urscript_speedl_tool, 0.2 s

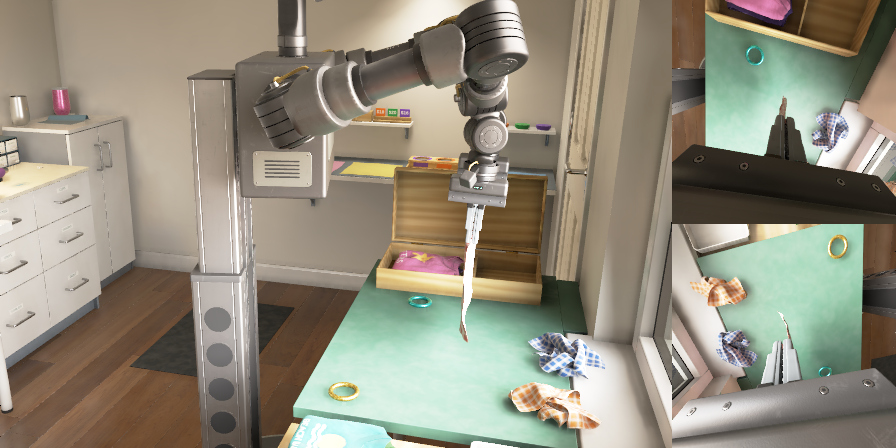R 277 439 1280, -6 100 -3, -97 -5 26, 2. L 334 441 1502, -4 100 7, 97 5 -24, 2. Base. Camera 742, 0 31 95, 100 -1 0

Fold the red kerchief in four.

speedl(in_tool([0.000, 0.000, 0.000, 0.00, 0.00, 0.00]), a=5) # right
rq_move(255) # right
speedl(in_tool([0.000, 0.000, 0.000, 0.00, 0.00, 0.00]), a=5) # left
rq_move(242) # left
set_base([0.000, 0.000, 0.00])
